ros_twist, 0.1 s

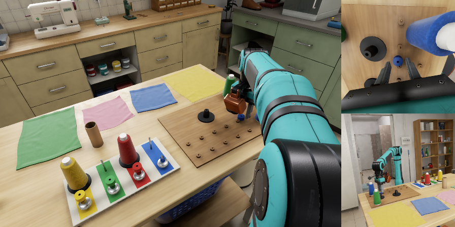R 344 -434 43, 0 0 -100, -100 2 0, 40. Camera 68 211 579, 58 -53 -63, -71 -71 -6

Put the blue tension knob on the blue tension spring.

twist: {linear: {x: 0.001, y: 0.000, z: -0.035}, angular: {x: 0.00, y: 0.00, z: 0.00}}
gripper: {position: 0.040}
